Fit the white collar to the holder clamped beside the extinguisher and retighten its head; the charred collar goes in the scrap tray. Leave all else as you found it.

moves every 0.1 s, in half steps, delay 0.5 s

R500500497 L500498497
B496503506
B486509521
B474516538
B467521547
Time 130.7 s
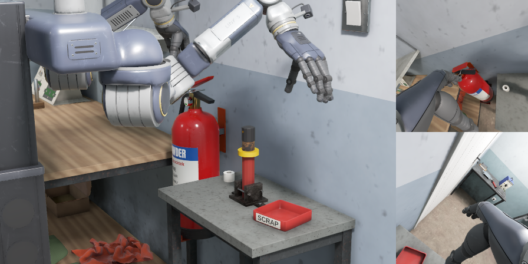C515 R563567594500600501563501422096t515488623i521606624m504606625r487607622l472604602e484560595 L487564687501600499464500407096t515512623i521394624m504394625r487393622l472396602e411547687

B469520545
B478514532
B491506514
hold
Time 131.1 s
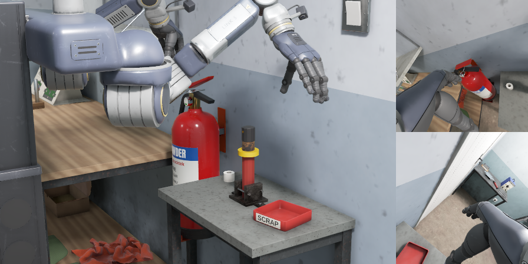C515 R556568602499600501567502426096t515488623i521606624m504606625r487607622l472604602e475560599 L475564690500600500470500405096t515512623i521394624m504394625r487393622l472396602e396547686

hold
hold
R484492501
hold
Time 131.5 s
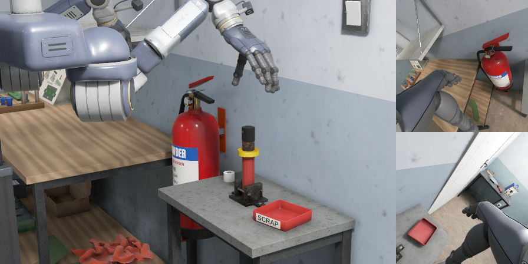C515 R534566615501600501574500433096t515488623i521606624m504606625r487607622l472604602e459560604 L445564695503600499480500402096t515512623i521394624m504394625r487393622l472396602e372547683

hold
hold
hold
hold
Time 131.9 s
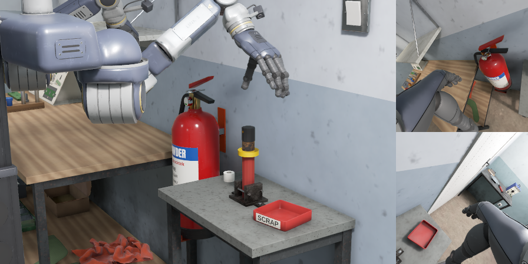C515 R539568614499600501574501433096t515488623i521606624m504606625r487607622l472604602e460560604 L450564694501600500479500402096t515512623i521394624m504394625r487393622l472396602e373547683

hold
Rr500498500
Ri501500500m501500500r500475500l501490505
Ri502500500m502500500r501445484l504460505
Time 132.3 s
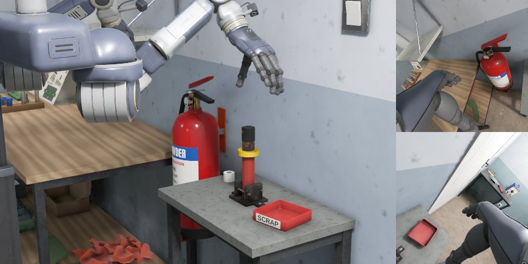C515 R538567615500600501574501433096t515488623i521606624m504606625r487607622l472604602e460560604 L449564694501600499479500402096t515512623i521394624m504394625r487393622l472396602e373547683

Rr502440459l507437484
Ri502500500r503460446l506447458
Rr501486460l503474456
Rr501498482l501496471
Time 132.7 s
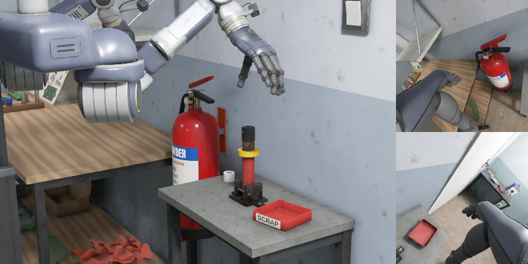C515 R538567615500600501574501433096t515488623i521606624m504606625r487601622l472603603e460560604 L448564694501600500479500402096t515512623i521394624m504394625r487393622l472396602e373547683

hold
R498500499t500505501i500492501m500495500r500500498l500500495 L501500496500502500500t500495501i500504501m500505500r500505500l500503502
R498506506500496500500t500512501i500485501m500488500r500500499 L509504494503508500500t500489501i500512501m500512500r500512500l500509505e493488495
R499514516500492500500i500486501m500488500e487494501 L520510492507516500500t500489501i500512501m500512500r500512500e487480494
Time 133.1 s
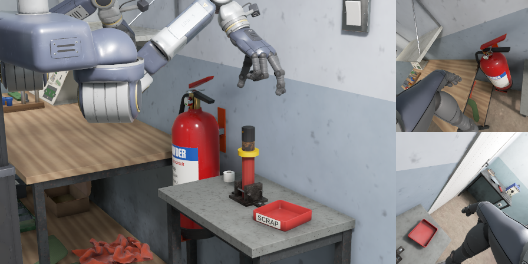C515 R538567615500600501574501433096t515488623i524605624m506606625r490541571l479538571e460560604 L449564694501600500479500402096t515512623i521394624m504394625r487393622l472396602e373547683

R497522529500488500500t500513500i500489500m500488500e480490501 L530516489510524500500t500487500i500512500m500512500r500512500l501509504e490480493
R493526539500484500500t500513500i500490500m500488500e481496499 L535520488512528501500t500488500i500511500m500512500r500512500l501510503
R493530544500482500500t500507500i500496500m500489500e490512498 L535520488513532499500t500495500i500500499m500503500r500506500l501507502
R494534550500480500500t500507500i500496500m501495500e494514498 L538522488512532496500t500487500i500507500m500504500r500507500l500507501
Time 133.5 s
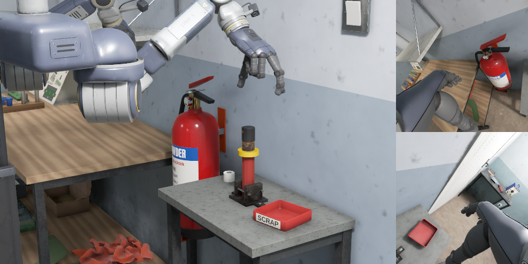C515 R538568615500600501575501434092t515493624i524597626m506601625r490540566l478539560e460560604 L449565694501600500477500403093t515507624i521399625m504399625r488398622l472399604e372546682

R494536550500480500500t500501500i500499500m501500500 L538522488512532496500t500496500i500504500m500504500
R493534549501480498500t500509500i500495500m500498500r500500499l501500499 L538522488512532496500t500488499i500508500m500504499r500504500
R494534547501482498500t500501500i500500499m500499500r500501500l501500500 L536522486512532496500t502474495i500515499m500510499
R494534547500482500500t500509500i500496500m500495500r500500499l501500499 L535522488511532495500t500496500i500503500m500502500
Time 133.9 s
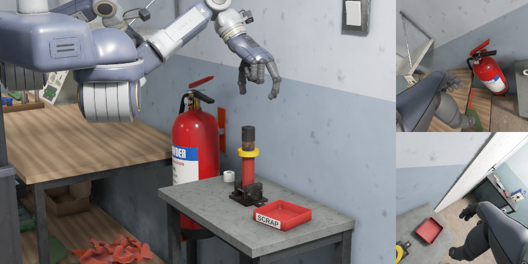C515 R537573624499600501582501442062t515508624i524584626m506586625r490540566l478539560e456560603 L457569693502600508457508410065t515493624i521413625m504413625r488413622l473411609e372545682

R494534550500480500500t500498500i500501500m500499500r500500501l500500501 L535522488511532495500t499509501i500497500
R494534550502480501500 L535522488512532494500t499517502e492532497
R495532545502482501500 L535522488510532492500e493532495
R494530540501482498500 L534520490510532492500e496536495
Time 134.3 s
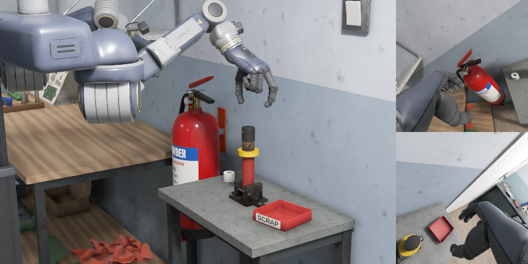C515 R535581635500600500589500455054t515513624i524581625m506583625r490540566l479539559e455563603 L465574691507598516437517424046t516480624i521421625m504417625r488417622l473415609e372551683

R495526535501484498500 L531520490509530494500e493536495
R495520528500488500500 L527518492507526493500e499532494
R499512519500492500500 L522512493505520493500e493524495
R499508512 L515508493503514495500e498516496
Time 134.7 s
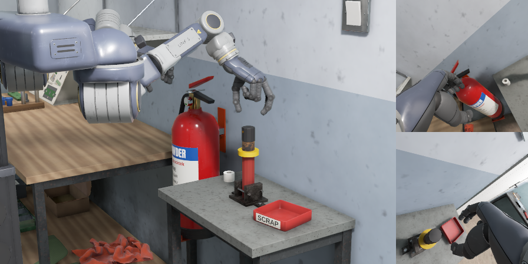C515 R534589647499600500595501469055t515512624i524582625m506582625r490540566l479539560e456565603 L474579689516596521422525443054t515487624i521418625m504418625r488417622l473415609e371558682

R499502504503498500500
hold
hold
hold
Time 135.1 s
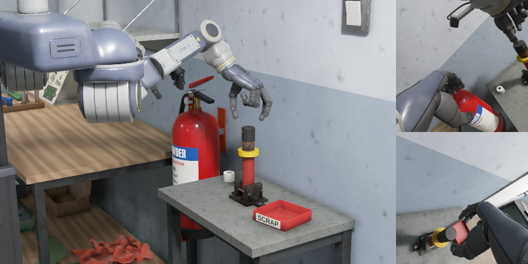C515 R534594654500600499598500478055t515512624i524582625m506582625r490540566l479539560e457566603 L480584688524594523413531461056t515488624i521418625m504418625r488417622l473415609e370565681

hold
hold
R499498494 L499498494
R497498493
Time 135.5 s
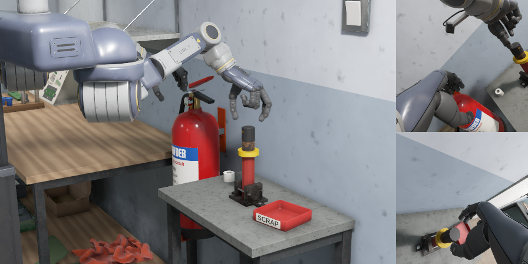C515 R534595655500600500598500479055t515512624i524582625m506582625r490540566l479539560e457566603 L481584688526594523413533464056t515488624i521418625m504418625r488417622l473415609e370566681

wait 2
R501502496t500501500i500499500m500499500
R501520496t500505500i500495500m500495500
R501540496498500499500
R499546494t500505500i500495500m500495500
R499540494t500504500i500495500m500495500
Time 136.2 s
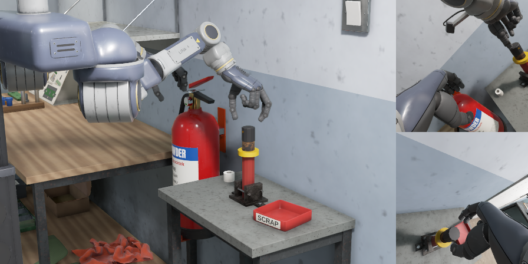C515 R533594654500600500598500479055t515512624i524582625m506582625r490540566l479539560e457566603 L481584688526594523413533464056t515488624i521418625m504418625r488417622l473415609e370566681

R500522497t500504500i500495500m500495500
Rt500504500i500495500m500495500
Rt500504500i500495500m500495500
Rt500504500i500495500m500495500
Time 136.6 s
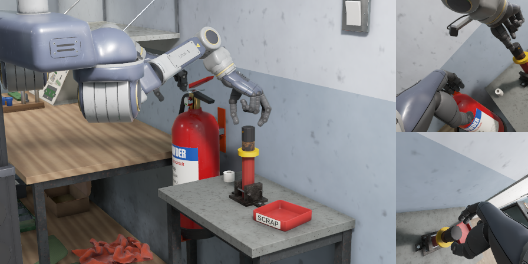C515 R534600654500600499598500479047t515516624i524578625m506578625r490540566l479539560e456571602 L481584688526594523413533464056t515488624i521418625m504418625r488417622l473415609e370566681

Rt500504500i500495500m500495500
Rt500504500i500495500m500495500
Rt500499500i500499500m500495500
Rt500508498i499495498m500496498r500500499l500500499
